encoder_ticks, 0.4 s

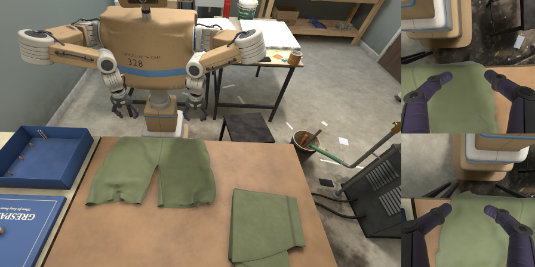R joints 107 9 -107 128 -67 9 118, 235 -113 931, -9 0 -100, 0 100 0, 48, tips 0 -33 146, 0 32 147. L joints 115 29 -120 140 -61 5 106, 233 219 931, -10 -1 -100, 0 100 -1, 48, tips 0 33 146, 0 -32 147. Torso joints 519. Base. Camera 936 232 1630, -66 2 -75, -2 100 4
3265,2152,833,3504,1290,2145,3387,48,0,-33,146,0,32,147,3356,2376,681,3644,1354,2109,3255,48,0,33,146,0,-32,147,519,0,0,2048

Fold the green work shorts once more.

3360,2214,830,3486,1267,2152,3305,58,0,-39,146,0,39,147,3448,2442,692,3601,1308,2130,3161,58,0,39,146,0,-38,147,513,0,0,2048
